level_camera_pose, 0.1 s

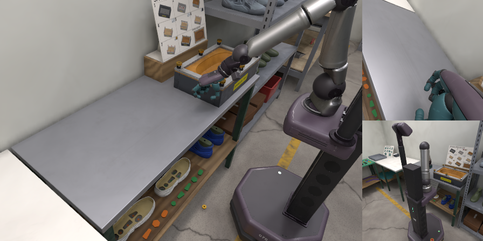R 143 597 862, 0 100 0, -100 0 6, 24, tips 16 19 106, 17 74 108, 6 44 74, -10 40 66, -21 39 60. Base. Camera 1509, 4 64 77, 100 -7 0
R536649465500600500400500506024t500500500i500500500m500500500r500500500l500500500 B500500500

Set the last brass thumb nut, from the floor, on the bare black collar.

R535649466500600500400500506025t499500500l501500499 B495500500
